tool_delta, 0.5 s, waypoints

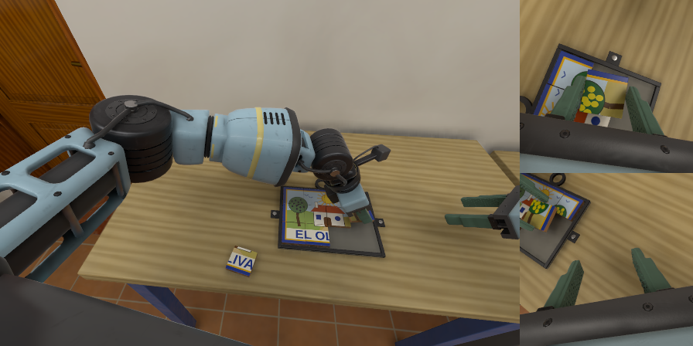R 421 414 280, -39 76 52, 81 1 59, 64. L 236 458 319, 55 83 4, 6 1 -100, 54. Base. Head 14 47. Camera 521, 0 73 68, 100 0 0

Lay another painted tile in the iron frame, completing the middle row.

R500500500 L509503520491505513491
